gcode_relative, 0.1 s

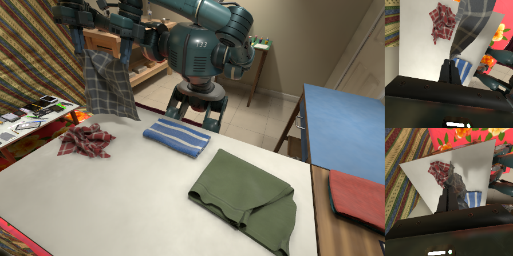R 420 -288 1063, 25 14 -96, -97 3 -25, 2. L 418 -93 1065, 25 -13 -96, -97 -5 -24, 2. Base. Camera 889 336 1275, -73 -27 -62, -40 91 7

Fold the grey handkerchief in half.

T1 G91 G1 X1.2 Y0.2 Z2.1 A0.0 B0.0 C0.0 S3.6
T2 G91 G1 X0.9 Y-0.2 Z1.8 A0.2 B-0.1 C0.0 S3.5
